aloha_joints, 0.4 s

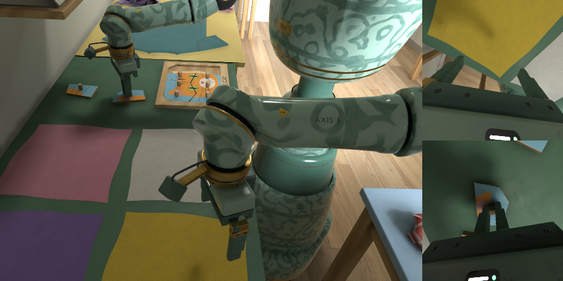R joints 35 -8 14 52 136 97 136, 506 -231 781, 0 0 -100, 13 -99 0, 12. L joints 32 46 -42 87 84 -102 57, 437 351 864, -1 0 -100, 0 -100 0, 110. Torso joints 431. Base. Camera 581 632 1307, -30 -70 -65, -94 35 5
[0.562, 0.801, -0.741, 1.515, 1.468, -1.779, 0.997, 1.00, 0.605, -0.133, 0.244, 0.902, 2.382, 1.701, 2.381, 0.11, 0.431, 0.000, 0.000, 0.000]

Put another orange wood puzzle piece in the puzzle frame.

[0.562, 0.802, -0.740, 1.517, 1.469, -1.780, 0.998, 1.00, 0.555, -0.117, 0.189, 1.021, 2.382, 1.807, 2.342, 0.07, 0.431, 0.000, 0.000, 0.000]
